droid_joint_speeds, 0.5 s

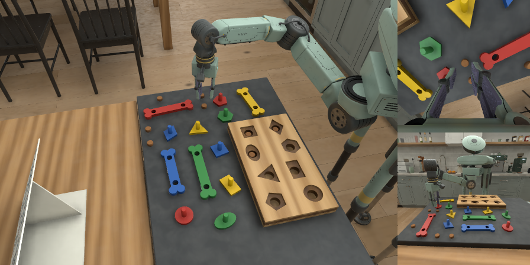R joints 55 107 -76 94 -71 103 -48, 727 -51 70, -1 0 -100, 100 0 -1, 32. Torso joints 455. Base. Camera 555 789 822, 15 -64 -75, -98 -22 -1

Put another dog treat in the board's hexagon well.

[0.00, -0.02, -0.02, -0.01, -0.02, -0.01, -0.01, 0.73, 0.000, 0.000, 0.000, 0.000]
